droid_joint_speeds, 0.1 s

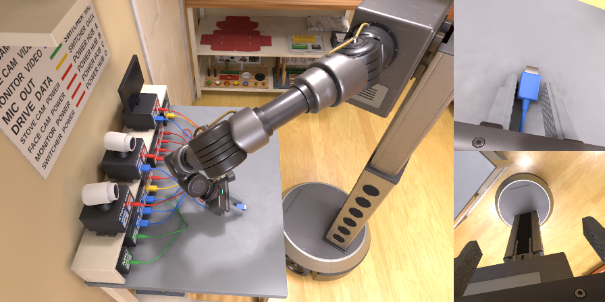R joints 141 23 -80 131 -74 53 -149, 293 -119 512, 0 0 -100, 0 -100 0, 110. L joints 68 69 -119 84 -66 30 138, 222 506 16, -51 -41 -76, -63 78 0, 28. Torso joints 892. Base. Camera -53 916 924, 39 -50 -78, -80 -60 -1

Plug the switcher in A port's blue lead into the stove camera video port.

[0.00, 0.00, 0.00, 0.00, 0.00, 0.00, 0.00, 0.00, 0.00, 0.00, 0.00, 0.00, 0.00, 0.00, 0.00, 1.00, 0.000, 0.000, 0.000, 0.00]
